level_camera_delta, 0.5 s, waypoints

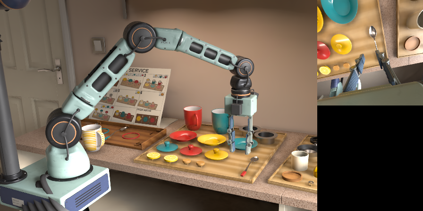R 251 525 1310, -2 100 0, 87 1 -49, 42. Base. Camera 1411, -2 27 96, 100 6 0

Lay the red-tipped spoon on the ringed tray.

R523526482500499499504 B500500500
